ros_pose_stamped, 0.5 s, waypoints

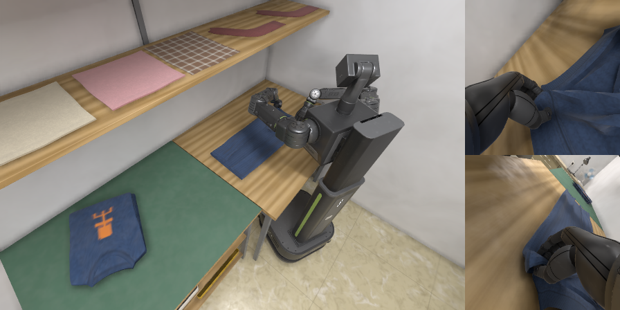R 393 -156 794, -1 4 -100, -37 93 4, 14, tips 13 30 102, 18 55 104, 3 58 104, -11 56 103, -23 58 92. L 579 -81 793, -1 3 -100, -37 93 3, 13, tips 14 -31 101, 17 -55 104, 3 -58 104, -11 -56 102, -24 -57 91. Base. Camera -432 769 1766, 59 -30 -75, -43 -90 2
right_pose: {position: {x: 0.3933, y: -0.1556, z: 0.7937}, orientation: {x: 0.187, y: -0.982, z: -0.018, w: 0.000}}
right_gripper: {position: 0.0139}
right_thumb: {thumb_x: 0.0132, thumb_y: 0.0302, thumb_z: 0.1019}
right_index: {index_x: 0.0179, index_y: 0.0554, index_z: 0.1044}
right_middle: {middle_x: 0.0033, middle_y: 0.0579, middle_z: 0.1040}
right_ring: {ring_x: -0.0107, ring_y: 0.0564, ring_z: 0.1025}
right_little: {little_x: -0.0230, little_y: 0.0577, little_z: 0.0921}
left_pose: {position: {x: 0.5792, y: -0.0810, z: 0.7930}, orientation: {x: 0.187, y: -0.982, z: -0.016, w: 0.003}}
left_gripper: {position: 0.0126}
left_thumb: {thumb_x: 0.0139, thumb_y: -0.0311, thumb_z: 0.1011}
left_index: {index_x: 0.0172, index_y: -0.0549, index_z: 0.1040}
left_middle: {middle_x: 0.0033, middle_y: -0.0577, middle_z: 0.1042}
left_ring: {ring_x: -0.0107, ring_y: -0.0560, ring_z: 0.1024}
left_little: {little_x: -0.0235, little_y: -0.0575, little_z: 0.0914}
base: {forward: 0.0000, left: 0.0000, turn_left: 0.000}

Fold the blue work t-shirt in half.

right_pose: {position: {x: 0.3904, y: -0.1491, z: 0.7909}, orientation: {x: 0.187, y: -0.982, z: -0.017, w: 0.001}}
right_gripper: {position: 0.0005}
right_thumb: {thumb_x: 0.0148, thumb_y: 0.0405, thumb_z: 0.0988}
right_index: {index_x: 0.0168, index_y: 0.0462, index_z: 0.1030}
right_middle: {middle_x: 0.0034, middle_y: 0.0515, middle_z: 0.1038}
right_ring: {ring_x: -0.0106, ring_y: 0.0516, ring_z: 0.1026}
right_little: {little_x: -0.0230, little_y: 0.0532, little_z: 0.0921}
left_pose: {position: {x: 0.5768, y: -0.0737, z: 0.7893}, orientation: {x: 0.187, y: -0.982, z: -0.018, w: 0.004}}
left_gripper: {position: 0.0004}
left_thumb: {thumb_x: 0.0144, thumb_y: -0.0405, thumb_z: 0.0980}
left_index: {index_x: 0.0172, index_y: -0.0468, index_z: 0.1021}
left_middle: {middle_x: 0.0033, middle_y: -0.0515, middle_z: 0.1032}
left_ring: {ring_x: -0.0107, ring_y: -0.0516, ring_z: 0.1024}
left_little: {little_x: -0.0236, little_y: -0.0531, little_z: 0.0914}
